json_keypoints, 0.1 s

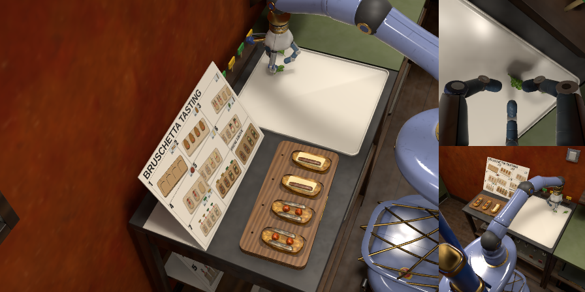R 662 -134 42, 0 0 -100, 3 -100 0, 37, tips 0 -27 132, 23 13 133, -23 13 132. Base. Camera 186 1116 1309, 31 -54 -78, -90 -43 -7
{"arm": {"points": [662.2, -134.4, 162.4, 661.4, -105.9, 42.4, 663.0, -162.5, 42.3], "thumb": [0.0, -26.6, 132.4], "index": [22.6, 13.3, 132.6], "middle": [-22.5, 13.3, 132.5]}, "base": [0.0, 0.0, 0.000]}

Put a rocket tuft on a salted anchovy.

{"arm": {"points": [663.0, -133.6, 136.4, 662.5, -104.1, 16.4, 664.2, -162.9, 16.4], "thumb": [0.0, -27.3, 132.4], "index": [23.7, 14.1, 132.6], "middle": [-23.6, 14.0, 132.4]}}
